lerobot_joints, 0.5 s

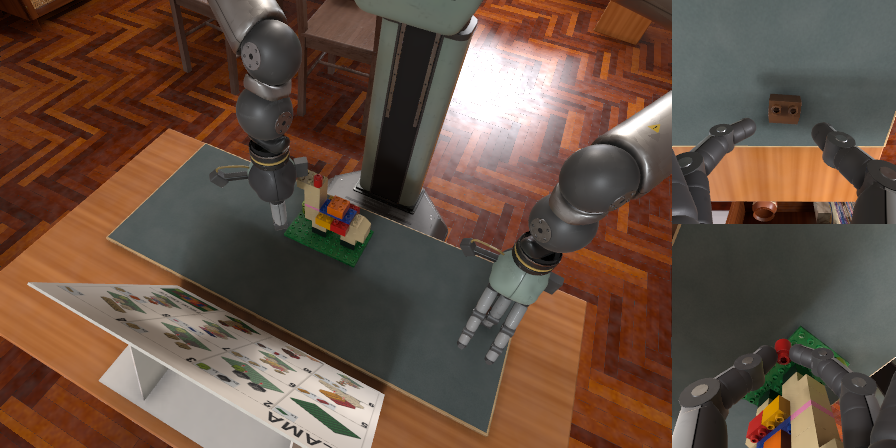R joints 105 9 -122 86 -61 16 -55, 560 -40 102, 1 1 -100, -74 -68 -1, 9, tips 0 -14 144, 23 96 134, 0 12 146, -23 96 134. L joints 96 57 -114 97 -71 1 125, 517 367 64, 1 -1 -100, -100 8 -1, 46, tips 0 32 145, 23 -101 130, 0 -31 147, -23 -102 129. Torso joints 676. Base. Camera 922 233 688, -55 -23 -80, -45 89 5
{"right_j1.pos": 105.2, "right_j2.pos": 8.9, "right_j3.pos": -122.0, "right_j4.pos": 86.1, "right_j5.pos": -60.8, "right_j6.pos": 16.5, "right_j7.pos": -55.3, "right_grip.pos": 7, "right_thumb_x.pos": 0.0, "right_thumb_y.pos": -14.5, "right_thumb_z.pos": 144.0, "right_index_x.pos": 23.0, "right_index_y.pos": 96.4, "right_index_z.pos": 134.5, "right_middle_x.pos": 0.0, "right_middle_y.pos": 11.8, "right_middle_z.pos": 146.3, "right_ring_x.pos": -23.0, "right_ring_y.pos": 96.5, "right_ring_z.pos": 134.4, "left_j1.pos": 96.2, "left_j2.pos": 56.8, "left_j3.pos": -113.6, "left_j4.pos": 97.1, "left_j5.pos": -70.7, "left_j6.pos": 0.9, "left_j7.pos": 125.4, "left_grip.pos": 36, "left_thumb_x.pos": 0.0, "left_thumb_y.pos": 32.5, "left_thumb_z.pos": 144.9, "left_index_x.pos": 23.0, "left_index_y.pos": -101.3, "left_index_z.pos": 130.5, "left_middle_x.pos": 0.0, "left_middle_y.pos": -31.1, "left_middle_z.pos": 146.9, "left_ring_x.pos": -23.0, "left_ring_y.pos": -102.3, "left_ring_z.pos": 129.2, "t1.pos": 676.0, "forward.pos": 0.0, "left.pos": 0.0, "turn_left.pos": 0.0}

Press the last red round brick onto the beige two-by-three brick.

{"right_j1.pos": 118.4, "right_j2.pos": 8.7, "right_j3.pos": -120.2, "right_j4.pos": 95.8, "right_j5.pos": -61.2, "right_j6.pos": 25.1, "right_j7.pos": -74.2, "right_grip.pos": 0, "right_thumb_x.pos": 0.0, "right_thumb_y.pos": 6.8, "right_thumb_z.pos": 133.6, "right_index_x.pos": 23.0, "right_index_y.pos": 88.6, "right_index_z.pos": 140.2, "right_middle_x.pos": 0.0, "right_middle_y.pos": -20.6, "right_middle_z.pos": 127.0, "right_ring_x.pos": -23.0, "right_ring_y.pos": 88.7, "right_ring_z.pos": 140.1, "left_j1.pos": 96.7, "left_j2.pos": 57.0, "left_j3.pos": -113.4, "left_j4.pos": 97.4, "left_j5.pos": -71.2, "left_j6.pos": 1.2, "left_j7.pos": 125.5, "left_grip.pos": 37, "left_thumb_x.pos": 0.0, "left_thumb_y.pos": 32.7, "left_thumb_z.pos": 144.8, "left_index_x.pos": 23.0, "left_index_y.pos": -102.9, "left_index_z.pos": 128.9, "left_middle_x.pos": 0.0, "left_middle_y.pos": -31.2, "left_middle_z.pos": 146.8, "left_ring_x.pos": -23.0, "left_ring_y.pos": -101.5, "left_ring_z.pos": 129.7, "t1.pos": 671.6, "forward.pos": 0.0, "left.pos": -0.1, "turn_left.pos": 0.0}
